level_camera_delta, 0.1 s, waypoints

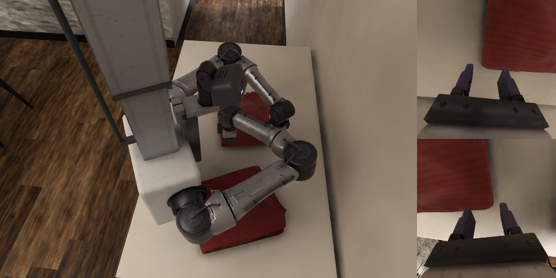R 59 1018 733, -1 99 14, 6 14 -99, 50. L 262 1017 745, -1 99 13, -6 -13 99, 50. Base. Camera 1905, -2 82 58, 100 3 0

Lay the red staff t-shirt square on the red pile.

R498509502501500500500 L493515506500501500500 B500500500
